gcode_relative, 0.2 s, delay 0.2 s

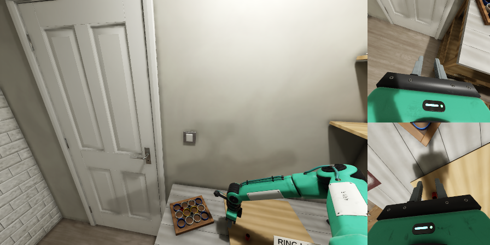R 468 -465 850, 0 -1 -100, 63 -78 1, 34. L 434 189 863, 63 -27 -73, -40 -91 -1, 30. Base. Camera 139 -39 1606, 85 -38 -35, -41 -91 0

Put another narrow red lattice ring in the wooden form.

T1 G91 G1 X-26.6 Y-24.9 Z-10.1 A0.1 B-0.3 C-1.5 S36.8
